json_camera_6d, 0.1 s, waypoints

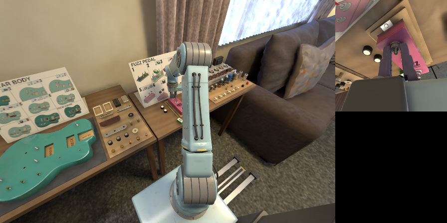R 30 -102 888, 0 68 73, 98 -13 13, 15. Camera 1447, 0 -68 -73
{"arm": {"position": [0.030, -0.102, 0.888], "rotation": [-0.181, -0.718, 0.672, 0.983, -0.130, 0.125], "gripper": 0.015}}

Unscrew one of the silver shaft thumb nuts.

{"arm": {"position": [0.032, -0.098, 0.884], "rotation": [-0.628, -0.565, 0.535, 0.778, -0.450, 0.439], "gripper": 0.000}}
